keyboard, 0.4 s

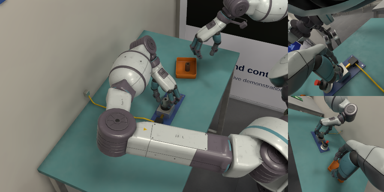R 228 968 1150, 0 100 0, -98 0 -19, 36, tips 21 30 153, 30 86 154, 5 86 154. L 31 1050 946, 0 100 0, -80 0 60, 35, tips 30 -33 153, 30 -88 155, 4 -87 155. Camera 1133, -4 73 68, 100 5 0

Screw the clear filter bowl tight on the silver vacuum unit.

R> x1 L> d1 r1 z13 thumb -7 7 0 index 0 -4 0 middle 2 -5 -1
